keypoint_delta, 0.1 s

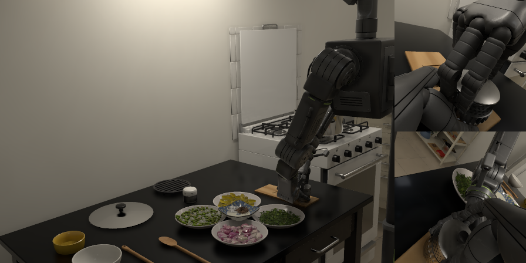R 419 653 1702, 0 100 0, -57 0 -82, 54, tips 12 4 105, 21 70 105, 7 71 105, -9 34 48, -18 34 44. L 416 697 1705, 75 53 39, 46 0 -89, 49, tips 12 -7 105, 20 -67 105, 5 -68 105, -9 -36 47, -18 -35 42. Base. Camera 728, -1 23 97, 100 4 0

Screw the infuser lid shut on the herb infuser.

R499501502511501458485500539t503524498i498487499m498487497r500500500l500500500 L501500500492501513505501487t502464492i498517497m499518495r500500500l500500500 B500500500
